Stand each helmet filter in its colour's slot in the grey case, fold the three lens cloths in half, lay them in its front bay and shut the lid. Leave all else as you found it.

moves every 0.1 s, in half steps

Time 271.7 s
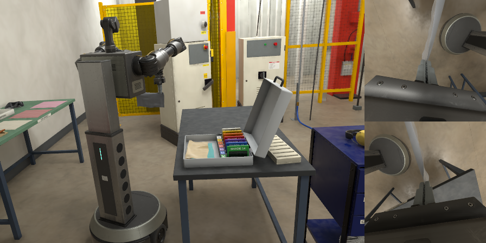C518 R449616794500600500535500594002e490524755 L401616813500600500464500407002e346524821

B504499478
R502500496 B504499472
L503500500 B505499466
B506499460
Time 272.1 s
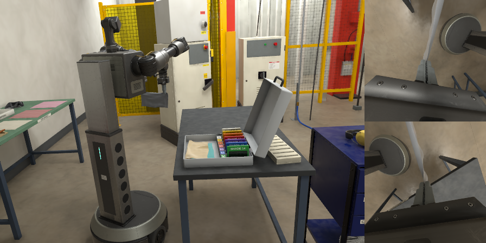C518 R459616789500600500544500590002e497524747 L412616812500600500456500410002e358524825

L503500500 B507499454
L502500499 B507499449
R502498499 B508499445
B508498440
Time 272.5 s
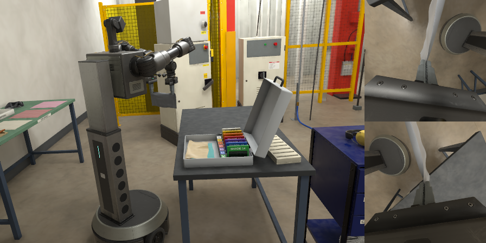C518 R475616779500600500557500582002e506524731 L433616808500600500443500418002e381524830

B509498436
B510498432
B510498428
L502500499 B510498426
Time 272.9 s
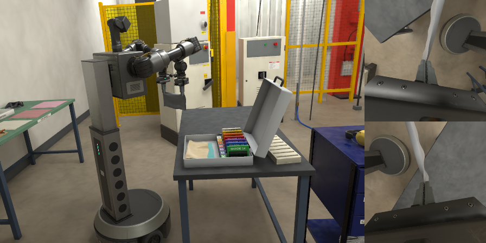C518 R495616761500600500572500569002e515524708 L459616798500600500428500431002e413524830

B511498423
B511498421
R500500497 B511498419
B511498417
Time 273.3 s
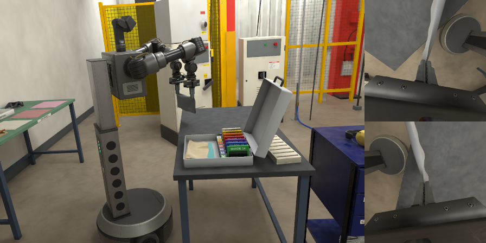C518 R512616736500600500587500550002e519524679 L487616780500600500413500450002e449524822

B511498416
B511498416
L499498498 B512497414
B512497415
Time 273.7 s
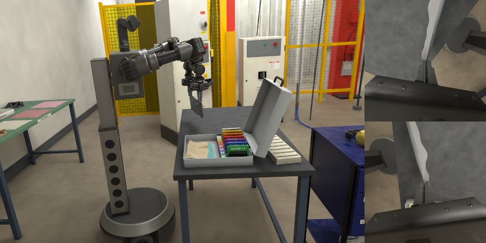C518 R523616705500600500597500526002e515524648 L510616754500600500403500474002e485524805

B511497416
B511497418
B510497419
B510497420
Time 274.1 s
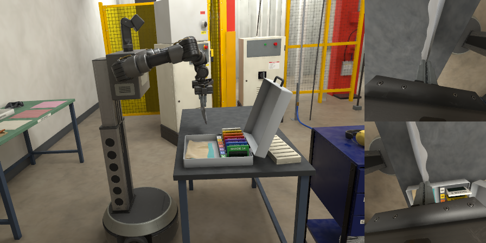C518 R526616673500600500600500501002e504524620 L526616724500600500400500499002e514524779

B510497421
B510497424
L500500500 B509497428
B509497431
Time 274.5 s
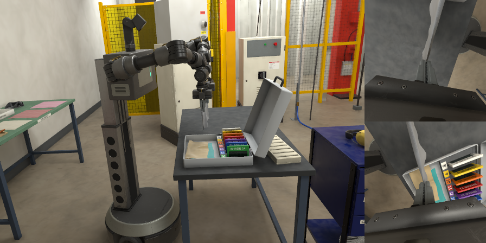C518 R522616643500600500598500478002e488524597 L533616693500600500403500522002e534524750

B508497435
B508497439
B508497443
B507497447
